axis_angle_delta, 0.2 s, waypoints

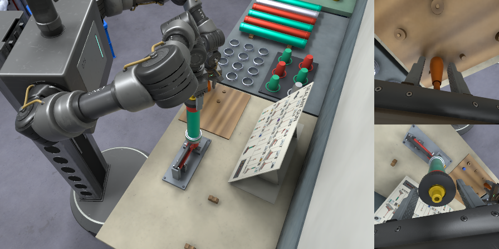R 449 -36 337, 0 0 -100, -48 88 0, 75. L 512 307 18, -1 0 -100, -94 -35 0, 44. Base. Camera 472 -694 1109, -4 58 -82, 100 4 -2

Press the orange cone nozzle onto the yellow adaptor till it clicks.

right position: 0.0 0.0 0.0; rotation: 0.84 0.23 0.50 0.1
left position: 0.0 -0.1 -0.2; rotation: -0.26 -0.96 -0.09 0.2
base: 0.0 0.0 0.0
